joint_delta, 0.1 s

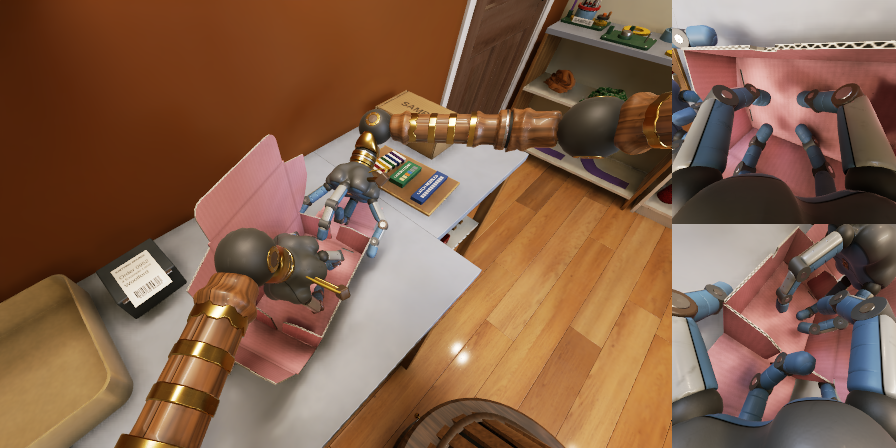R joints 41 50 -82 65 110 -79 -5, 683 -76 56, -25 82 -52, 96 29 0, 182, tips 0 -96 175, 72 0 179, -4 105 180, 26 0 113. L joints 46 55 -99 99 64 -59 24, 660 12 34, 13 -48 -87, -85 40 -35, 58, tips 0 38 178, 39 0 179, 0 -39 179, -40 0 179. Torso joints 405. Base. Camera 379 229 623, 44 -46 -77, -73 -68 -1

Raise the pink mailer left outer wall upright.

R501496506497510488492492t500508505i500500500m502496501r500500500 L503493495494499508492515t500514504i500500500m500500500r492503503 B500500500
